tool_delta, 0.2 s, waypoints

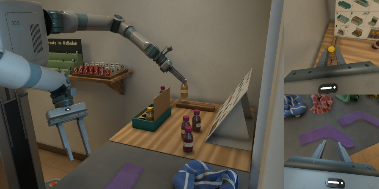R -225 435 694, 30 85 -44, -82 -1 -58, 50. L 237 389 1389, 72 69 -9, -13 0 -99, 27. Base. Camera 561, -1 32 95, 100 4 0

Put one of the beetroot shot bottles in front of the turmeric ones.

R501428495508500489500 L464530444493500506497
